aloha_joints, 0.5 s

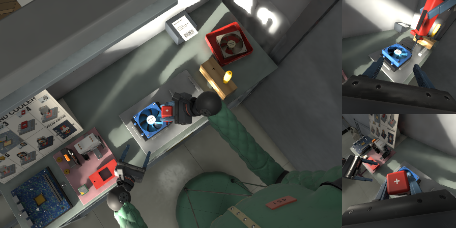R joints -2 0 -21 128 27 -86 150, 564 57 1050, 38 64 -67, 86 -51 0, 42. L joints -26 12 7 125 69 -55 119, 499 220 945, 63 -68 -38, -74 -67 0, 80. Torso joints 919. Base. Camera 330 166 2135, 19 -12 -97, -50 -87 0
[-0.462, 0.209, 0.130, 2.184, 1.204, -0.966, 2.080, 0.73, -0.035, -0.001, -0.372, 2.233, 0.463, -1.495, 2.615, 0.38, 0.919, 0.000, 0.000, 0.000]

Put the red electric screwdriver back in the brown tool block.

[-0.465, 0.209, 0.131, 2.187, 1.206, -0.965, 2.078, 0.73, -0.022, 0.000, -0.375, 2.245, 0.469, -1.522, 2.613, 0.29, 0.919, 0.000, 0.000, 0.000]
